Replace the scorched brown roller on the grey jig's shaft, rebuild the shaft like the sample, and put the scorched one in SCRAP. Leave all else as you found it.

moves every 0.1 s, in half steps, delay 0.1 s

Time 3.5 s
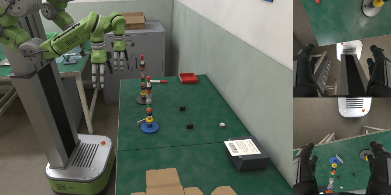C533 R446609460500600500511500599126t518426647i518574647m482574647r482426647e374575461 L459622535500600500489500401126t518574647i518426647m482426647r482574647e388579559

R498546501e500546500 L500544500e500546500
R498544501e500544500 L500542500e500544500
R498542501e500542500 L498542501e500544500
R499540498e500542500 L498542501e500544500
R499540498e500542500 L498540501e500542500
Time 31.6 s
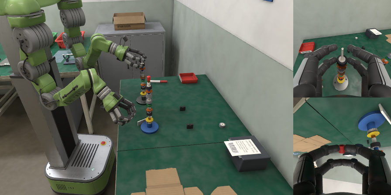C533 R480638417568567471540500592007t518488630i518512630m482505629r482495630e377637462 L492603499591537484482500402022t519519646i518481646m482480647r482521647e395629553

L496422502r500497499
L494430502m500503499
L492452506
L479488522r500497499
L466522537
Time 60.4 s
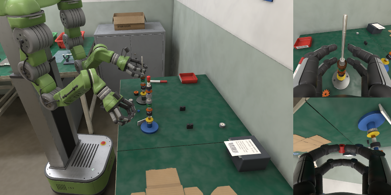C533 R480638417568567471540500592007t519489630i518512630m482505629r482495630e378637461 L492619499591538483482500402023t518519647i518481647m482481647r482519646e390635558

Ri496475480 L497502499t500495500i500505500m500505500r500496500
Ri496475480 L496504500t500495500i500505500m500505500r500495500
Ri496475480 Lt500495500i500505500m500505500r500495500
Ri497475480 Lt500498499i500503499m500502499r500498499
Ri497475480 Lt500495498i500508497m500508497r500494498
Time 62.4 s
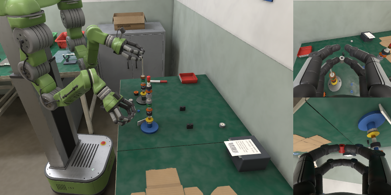C533 R480638417568567471540500592007t519489630i518512630m482505629r482495630e378637461 L490593487591537482480500402008t518512647i518488647m482487648r482513647e403626541

Ri497474480 L493584444500508500500r500497499
Ri497474480 L498588451500510500500
Ri497474480 L502594460498510501500m500503499
Ri497474480 L504596468497510499500
Ri497474480 L508598477499512498500
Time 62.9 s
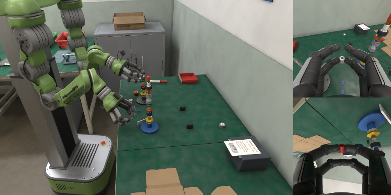C533 R480638417568567471540500592007t519489630i518512630m482505629r482495630e378637461 L489614474589538476474500404008t518512647i518488647m482487647r482513647e399632544

Ri498474480 L510598483500510500500
Ri498474480 L512602488500508500500r500496499
Ri498474480 L514602492499508498500
Ri498474480 L513602494498508501500
Ri498474480 L512598497
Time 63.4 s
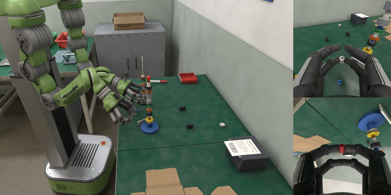C533 R480638417568567471540500592007t519489630i518512630m482505629r482495630e378637461 L493642468587537469466501406008t518512647i518488647m482487647r482512647e396637550

Ri498474480 L506584499m500504499
Ri498474480 L503564501r500496498
Ri498474480 L499538503
Ri498474480 L499518503t500503500i500497500m500501499r500499499
Ri498474480 L498506501t500505500i500495500m500498499r500502499
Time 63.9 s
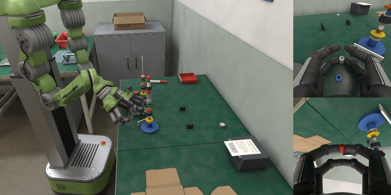C533 R480638417568567471540500592007t519489630i518512630m482505629r482495630e378637461 L494662467586538467464500407008t518512647i518488647m482487647r482512646e395639551

Ri498474480 L498502501r500503499
Ri498474480 Lm500497499r500503499
Ri498474480 L499500503r500503501
Ri498474480 Lm500497500
Ri498474479
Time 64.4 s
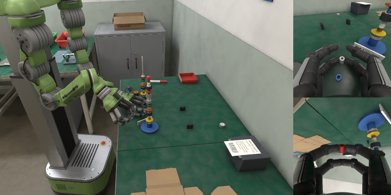C533 R480638417568567471540500592007t519489630i518512630m482505629r482495630e378637461 L495663467586538467464500407018t518517647i518483647m482484645r482516646e395639551

Ri498474479 L498496501t500503500i500497500m500496501r500504501
Ri498474479 L496480502m500497501r500505501
Ri498474479 L492460506t500502500r500504500
Ri498474479 L479436518499498498500r500501500
Ri498474479 L465420535499496498500
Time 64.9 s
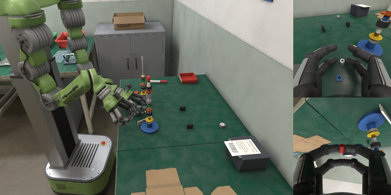C533 R480638417568567471540500592007t519489630i518512630m482505629r482495630e378637461 L493657468586538467464500407023t518520647i518481647m482481646r482520647e395639551

Ri498474479 L456416550500492500500
Ri498474479 L454420559500486500500t500502500i500497500m500497500r500502500
Ri498474479 L457424567502484499500t500507500i500492500m500492500r500507500
Ri499474479 L464428572502484499500t500507500i500493500m500493500
Ri499474479 L470430576500484500500
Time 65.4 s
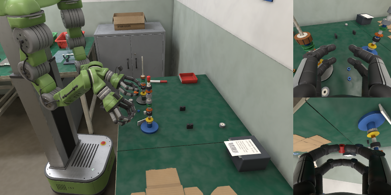C533 R480638417568567471540500592007t519489630i518512630m482505629r482495630e378637461 L482636483589538475473500404032t518524647i518476647m482476647r482524647e389637560

Ri499474479 L480434579500484500500
Ri499474479 L501446567
Ri499474479 L524462551501494497500
Ri499474479 L548480525
Ri499474479 L560496502500498500500
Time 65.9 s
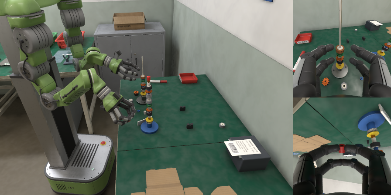C533 R480638417568567471540500592007t519489630i518512630m482505629r482495630e378637461 L482623499591537482481500402038t518527647i518473647m482473647r482527647e384634566

L550502494
L529500496
L511500500
hold
hold
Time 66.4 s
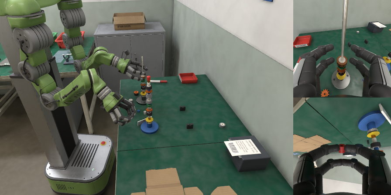C533 R480638417568567471540500592007t519489630i518512630m482505629r482495630e378637461 L493623499591538483482500402038t518527647i518473647m482473647r482527647e389635560

hold
L497502499t500497500i500504500m500503500r500497500
Lt500495500i500506500m500505500r500494500
L497502499t500495500m500505500
Lt500495500i500505500m500505500r500495500
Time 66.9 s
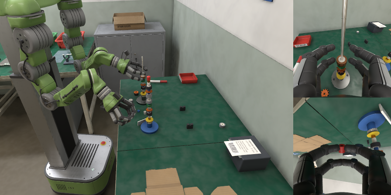C533 R480638417568567471540500592007t519489630i518512630m482505629r482495630e378637461 L492623499591537483482500402030t518523647i518477647m482476647r482523647e389635560

Lt500497499i500505499m500504499r500496499
L499496503t500495499i500508498m500507498r500492498
L498482501t500496499i500507498m500507498
L498462501m500507498r500493498
L498438501t500502501i500496501m500502500r500500501e522494475
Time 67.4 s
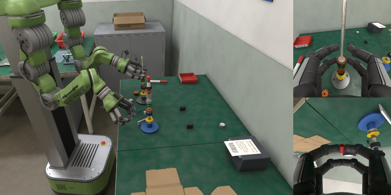C533 R480638417568567471540500592007t519489630i518512630m482505629r482495630e378637461 L492621499591537483482500402015t518517646i518486645m482480646r482519646e389635559

L498420501r500500501e533490466
L498410501r500499500
L498410501
L498410501m500503500
L498414501r500498499
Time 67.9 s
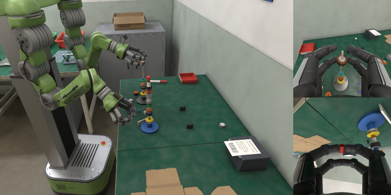C533 R480638417568567471540500592007t519489630i518512630m482505629r482495630e378637461 L492599499591537483482500402021t518519647i518482646m482480647r482520647e397631551

L499430503
L502446510m500503500r500497499
L512472534500498500500r500497498
L524496560500496500500m500504499
L531524576499492498500r500497499
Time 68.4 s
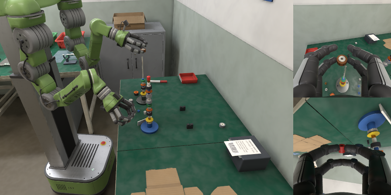C533 R480638417568567471540500592007t519489630i518512630m482505629r482495630e378637461 L494585501591538483482500402022t518519647i518482646m482480648r482520647e404624544

L532546578499490498500r500496499
L528566569500488500500
L522578556500486500500
L519588544500486500500m500504498
L516592537500486500500r500495499
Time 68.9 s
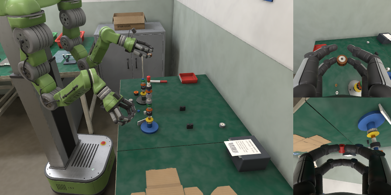C533 R480638417568567471540500592007t519489630i518512630m482505629r482495630e378637461 L503602521592538493492500400022t518519647i518482646m482480647r482520646e399630553

L512594532499484498500
L510596528501484497500
L508598525502486499500m500505499r500495499
L507600521500488500500
L506600519500488500500
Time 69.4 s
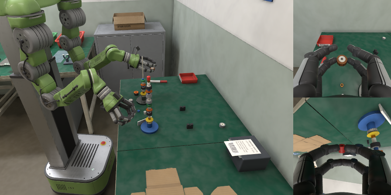C533 R480638417568567471540500592007t519489630i518512630m482505629r482495630e378637461 L506625529593537504505500400022t518519647i518482646m482480647r482520647e388636560

L505598517500490500500r500494499
L505600515500492500500m500505498
L504598514500494500500
L501584508m500506498
L499562503
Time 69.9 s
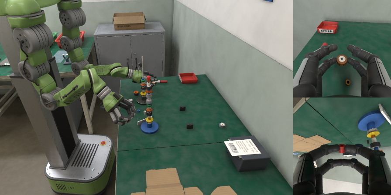C533 R480638417568567471540500592007t519489630i518512630m482505629r482495630e378637461 L509655533592538512513500401022t518519647i518482646m482480647r482520647e384639562

L498538501
L498518501t500503500i500497501m500503499r500497499
R498498501 L498506501t500506500i500494500m500500499r500500498
L498502501t500505500m500499499r500501498
Lm500498499r500502499
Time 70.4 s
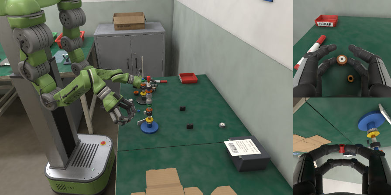C533 R480638417568567471540500592007t519489630i518512630m482505629r482495630e378637461 L509663533592537512513500401029t518523647i518478647m482479646r482520646e383640562

hold
Lm500498500r500502500
Lm500497500r500503500
Lm500498501
Lm500498501r500503501
L498498501m500498501r500501501
Lm500498501
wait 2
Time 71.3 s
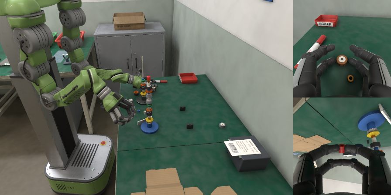C533 R480638417568567471540500592007t519489630i518512630m482505629r482495630e378637461 L509663533592538512513500401033t518525647i518476646m482475647r482525646e383640562

L496482502t500502500i500497500m500497500r500502500
L494462502
Rt499515490i501474478 L495436504t500502500m500498500r500502500
Ri501474478 L495414509
Ri501474478 L497402512499500503500
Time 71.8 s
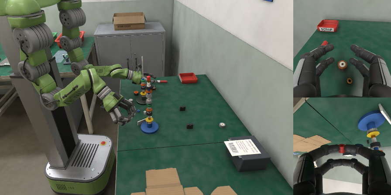C533 R480638417568567471540500592007t519489630i518512630m482505629r482495630e378637461 L508655534592538512513500401038t518526647i518473646m482473647r482526647e383639563

Ri501474478 L500398515500500504500
Ri501474478 L503398516500500504500
Ri501474478 L502400519500502504500
Ri501474478 L502400519500502504500
Ri501474479 L502400519500500504500
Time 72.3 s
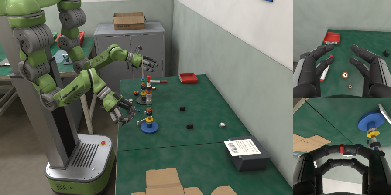C533 R480638417568567471540500592007t518489630i518512630m482505629r482495630e378637461 L508626538590541511512500401038t518527647i518473646m482473647r482527647e388636560

Ri501474479 L501400517498500505500
Rt500515491i501474478 L502400519499500507500e568474477
L503400518501502506500
L503398518500500504500
L501400517500500504500
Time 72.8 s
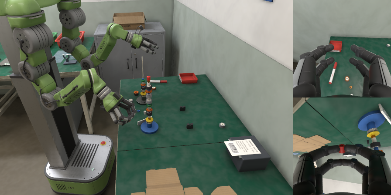C533 R480638417568567471540500592007t518489630i518512630m482505629r482495630e378637461 L510599543588546509511500401038t518527647i518473646m482473647r482527647e404629554

L498406516500500504500
L499428513
L500452509
L498476505
L497492503500500500500
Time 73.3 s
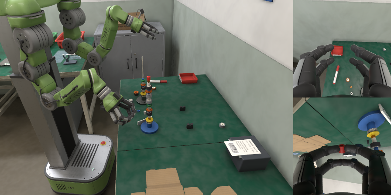C533 R480638417568567471540500592007t518489630i518512630m482505629r482495630e378637461 L510581546587548509511500401038t518527647i518473646m482473647r482527647e417617551

hold
hold
hold
B504494497
B511484493
B518472488
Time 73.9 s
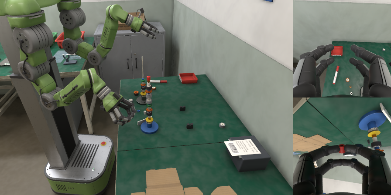C533 R480637416568567470540500592007t518489630i518512630m482505629r482495630e378637461 L510580545587548509510500400038t518527647i518473646m482473647r482527647e418616550

B524462484
B529454481
B533449479
B534447478
B532449478
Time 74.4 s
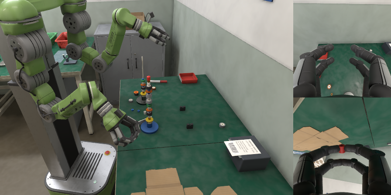C533 R486638382566567466546500589007t518489630i518512630m482505629r482495630e386637437 L525580509588548503503500400038t518527647i518473646m482473647r482527647e431616524

B529454480
B525460483
B519469487
B513480491
hold
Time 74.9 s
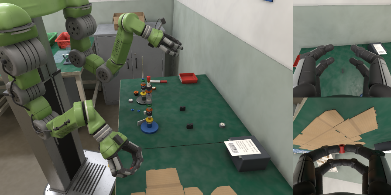C533 R488639351564567462552500586007t518489630i518512630m482505629r482495630e392637411 L535580475588548498497501400038t518527647i518473646m482473647r482527647e444616495

hold
hold
hold
hold
hold
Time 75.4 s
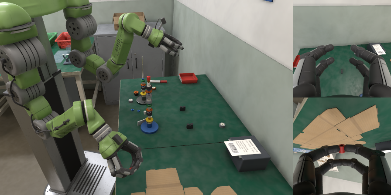C533 R488638352564567461552500585007t518489630i518512630m482505629r482495630e392637409 L535580476588548497497500400038t518527647i518473646m482473647r482527647e445616492

hold
hold
hold
hold
L509512495
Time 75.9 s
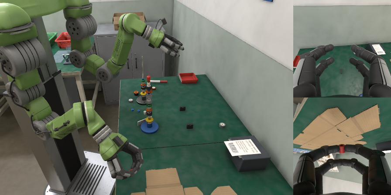C533 R488638351563567461552500585007t518489630i518512630m482505629r482495630e393637409 L535580475588548497497500400038t518527647i518473646m482473647r482527647e445616492

L519526486500502500500
L535546476
L548562471500504500500
L555570467500506500500
L556572466499506498500
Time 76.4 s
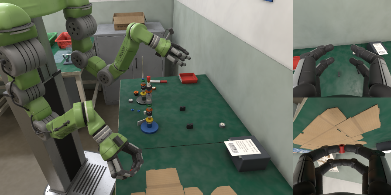C533 R488638351563567461552500585007t518489630i518512630m482505629r482495630e393637409 L544592469587549495495500400038t518527647i518473646m482473647r482527647e446620492

L555572464499506498500
L555572464499508498500
L555572464499508498500
L555574464499508498500
L555574464499510498500
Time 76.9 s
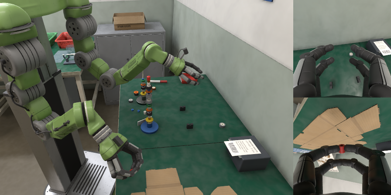C533 R488638351563567461552500585007t518489630i518512630m482505629r482495630e393637409 L560612459587549490489500401038t518527647i518473646m482473647r482527647e448626490

L556572466499510498500
L556570466500508500500
L556572466500508500500
L556572466499508498500
L555572467499506498500
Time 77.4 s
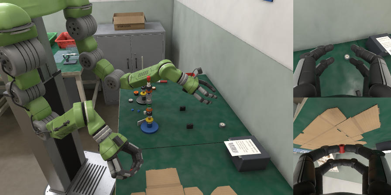C533 R488638351563567461552500585007t518489630i518512630m482505629r482495630e392637409 L575630449586549485482500402038t518527647i518473646m482473647r482527647e455626488

L555572467499506498500
L554572465
L544562473499504498500
Rt501515491i499474478 L531550478
Ri499474478 L519536489
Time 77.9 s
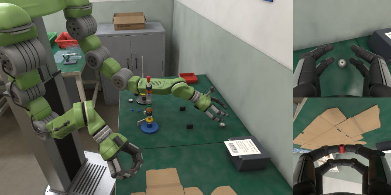C533 R488638351563567461552500585007t518489630i518512630m482505629r482495630e392637409 L590650439585548481478500403038t518527647i518473646m482473647r482527647e465622483

Ri499474478 L510526494
Ri499474478 L503514498
Ri499474478
Ri499474478
Ri499474478
Ri499474478 L498500501
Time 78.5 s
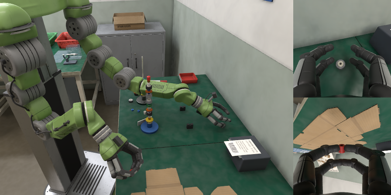C533 R488638351563567461552500585007t519489630i518511630m482505629r482495630e392637409 L592656438585548480477500403038t518527647i518473646m482473647r482527647e468620482

Ri499474478 L498510504
Ri499474478 L499520505
Ri499474478 L499524505
Ri499474478 L499524505t500497500i500502500m500503500r500497500
Ri499474478 L499518503t500495500i500505500m500505500r500495500
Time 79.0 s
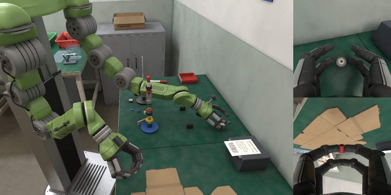C533 R488638351563567461552500585007t519489630i518511630m482505629r482495630e392637409 L592660438585548480477500403038t518527647i518473646m482473647r482527647e468621482

Ri499474478 L498510501t500495500m500505500r500495500
Ri499474478 L498504501t500495500i500505500m500505500r500495500
Ri499474478 Li500505500m500504500r500496500
Ri499474478 Lt500497499i500504499m500505499r500495499
Ri499474478 L498496501t500496499i500506499m500507498r500493498
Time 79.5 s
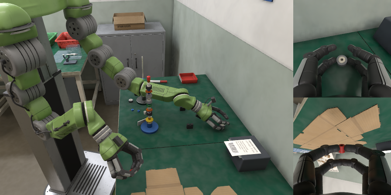C533 R488638351563567461552500585007t519489630i518511630m482505629r482495630e392637409 L593663439585548480477500403024t518519647i518480646m482479647r482521647e469621482

L498482501t500499500i500501500m500502500r500499500
L495462503t500501501m500502500r500499500
L481436511i500498501
L466416521t500501500m500503499
L452412529500498500500m500504499r500498500
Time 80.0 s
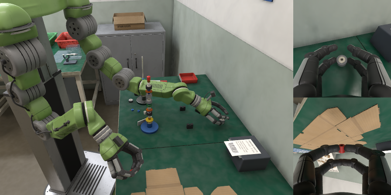C533 R488638351563567461552500585007t519489630i518511630m482505629r482495630e392637409 L590653440585548480477500403021t518519647i518481646m482479647r482520647e466622483

L443418537500496500500
L440422539500494500500
L437424539501494502500m500504499r500497499
L437424539501492502500r500496499
L437424539500492500500
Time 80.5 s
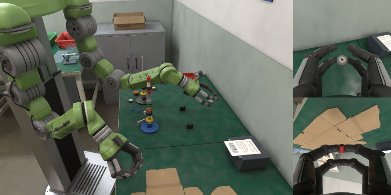C533 R488638351564567461552500585007t519489630i518511630m482505629r482495630e392637409 L574631450586548484481500402022t518519646i518481647m482480647r482521647e455627488

L437424539500492500500r500496499
L437424539500492500500r500495499
L437424539500492500500
L437424539501492502500m500505498r500495498
L436424537501492502500
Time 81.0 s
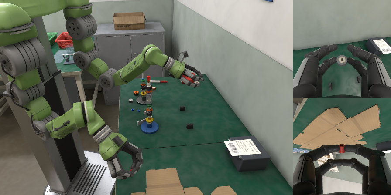C533 R488638351564567461552500585007t519489630i518511630m482505629r482495630e392637409 L559613459587548488487500401022t518519646i518481647m482480647r482520647e446627492

L433424532501492502500r500495498
L427426523500492500500
L424428514500494500500
L420430500501498502500r500494499
L420434488501504502500m500506499
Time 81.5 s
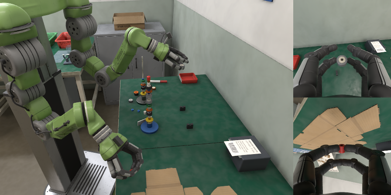C533 R488638351563567461552500585007t519489630i518511630m482505629r482495630e393637409 L539592467588548494493500400022t518519646i518481647m482480647r482520647e441623492

L421442474500512500500
L420450462500518500500
L421456452499520503500r500494498e487480487
L428464448499520503500m500507498
L446474453501516502500
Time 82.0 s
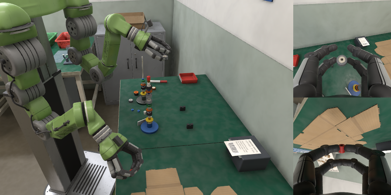C533 R488638351563567461552500585007t519489630i518511630m482505629r482495630e393637409 L519579459586548484481500402022t518519646i518481647m482480647r482520647e437617490

L463484466
L481492484500504500500
Lm500507497
Lm500508497r500494498
hold
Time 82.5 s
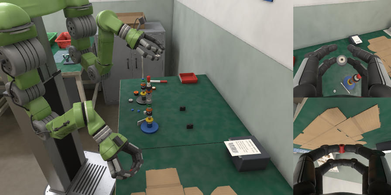C533 R488638351563567461552500585007t519489630i518511630m482505629r482495630e393637409 L511575451585548477474500403022t518519646i518481647m482480647r482520647e434614488

hold
Lr500493498
B496506503
B489516507
B481527512
Lr500492498 B474537517
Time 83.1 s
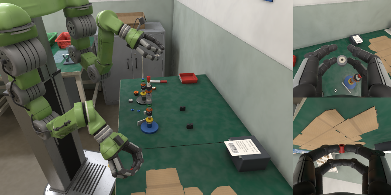C533 R488639354564567463551499586007t519489630i518511630m482505629r482495630e392637412 L511575454585549478475501403022t518519646i518481647m482480647r482520647e433614492

L492496514m500508498 B468545520
B465549522
B464550523
Lr500492497 B466548522
B468544520
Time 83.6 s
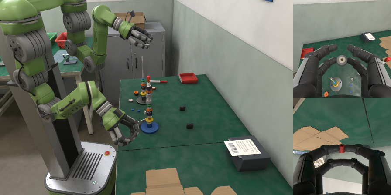C533 R484638391567567467545500590007t519489630i518511630m482505629r482495630e384637440 L498575493586548484482500402022t518519646i518481647m482480647r482520647e419614522

B473537517
Lm500509497 B480529514
B488518509
Lr500492498
hold
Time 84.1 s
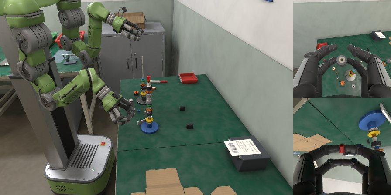C533 R480637418569567470539500592007t519489630i518511630m482505629r482495630e377637460 L488575521587548489488500401022t518519646i518481647m482480647r482519646e407614545

hold
Lm500509497
hold
hold
hold
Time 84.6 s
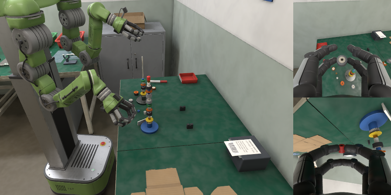C533 R481639416568567471539500592007t519489630i518511630m482505629r482495630e377637460 L489575518587549490488500401022t518519646i518481647m482480647r482520647e407614545

Lm500510497
hold
Lr500491498
hold
hold
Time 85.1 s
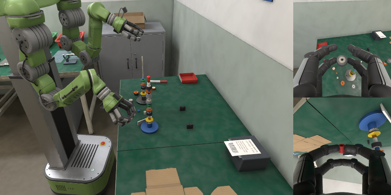C533 R480638416568567471539500592007t519489630i518511630m482505629r482495630e377637460 L489575519587549490488500401022t518519646i518481647m482481647r482520647e407614545

L504510489r500490497
L515526474500502500500
L527540451500506500500
L533546436500506500500
L526536439499504498500
